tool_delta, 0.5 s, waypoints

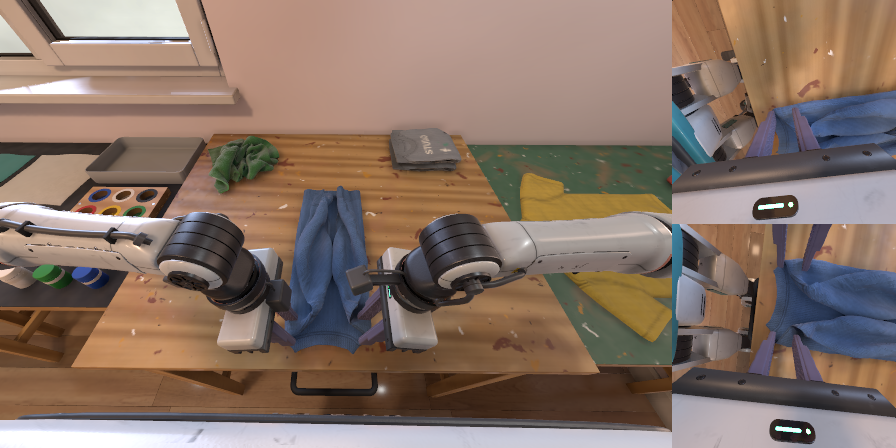R 55 456 134, -26 97 0, 1 0 100, 31. L -86 457 133, 17 99 0, 0 0 100, 31. Base. Camera 1306, 0 77 63, 100 0 0

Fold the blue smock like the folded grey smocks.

R501500516500500500497 L499499516500500500496 B500500500
